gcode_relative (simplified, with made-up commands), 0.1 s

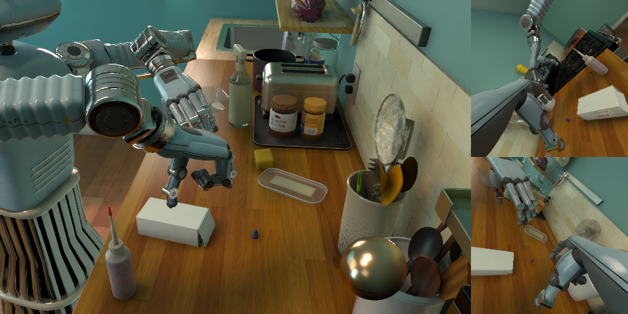R 573 -177 201, -4 -13 -99, 57 81 -13, 61, tips 16 31 126, 17 147 128, 7 69 82, -9 63 72, -20 60 62. L 475 19 184, 34 2 -94, -59 78 -20, 101, tips 16 -30 126, 25 -148 127, 6 -148 127, -11 -149 122, -28 -152 106. Camera 762 -684 612, -21 82 -54, 96 27 3

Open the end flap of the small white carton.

T1 G91 G1 X4.4 Y10.1 Z-8.0 A-0.5 B0.4 C3.5 S61.9
T2 G91 G1 X-5.1 Y-10.7 Z-8.7 A0.8 B-1.3 C-3.9 S101.4
